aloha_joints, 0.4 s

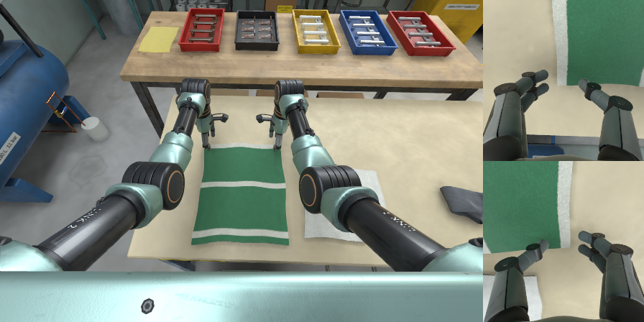R joints 43 -11 49 -6 -92 8, 624 -127 847, 0 4 -100, 100 -1 0, 46, tips 0 -32 146, 12 31 147, -12 31 147. L joints 44 -11 47 -6 -91 7, 626 124 848, -1 -3 -100, -100 1 1, 46, tips 0 32 145, 12 -31 147, -12 -31 147. Torso joints 762. Base. Head 0 58. Camera 124 0 1509, 53 0 -85, 0 -100 0
[0.773, -0.190, 0.812, -0.104, -1.593, 0.122, 0.36, 0.000, 0.032, 0.145, 0.012, -0.031, 0.147, -0.012, -0.031, 0.147, 0.748, -0.186, 0.853, -0.099, -1.597, 0.134, 0.36, 0.000, -0.032, 0.146, 0.012, 0.031, 0.147, -0.012, 0.031, 0.147, 0.762, 0.000, 0.000, 0.000, 0.001, 1.013]

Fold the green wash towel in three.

[0.795, -0.186, 0.673, -0.107, -1.470, 0.117, 0.37, 0.000, 0.032, 0.145, 0.012, -0.031, 0.147, -0.012, -0.031, 0.147, 0.773, -0.179, 0.717, -0.099, -1.487, 0.160, 0.37, 0.000, -0.032, 0.146, 0.012, 0.031, 0.147, -0.012, 0.031, 0.147, 0.762, 0.000, 0.000, 0.000, 0.001, 1.013]
